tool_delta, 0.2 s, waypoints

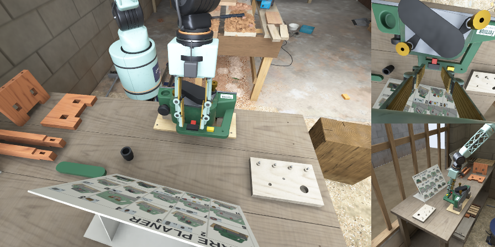R 4 439 379, -4 97 -22, 98 0 -17, 56. Camera 582, -3 77 64, 100 4 0

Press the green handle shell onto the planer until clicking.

R485473491500502509500
